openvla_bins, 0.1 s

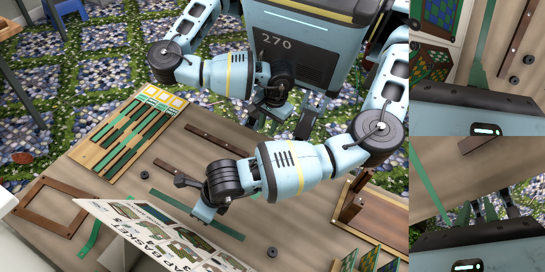R 202 -27 931, 0 63 78, -73 -53 43, 30. L -7 197 762, -24 51 83, 46 -69 56, 0. Base. Camera 758, 0 -63 -78

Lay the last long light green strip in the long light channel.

149 132 125 128 129 129 70 128 129 128 128 128 128 1 128 128 128
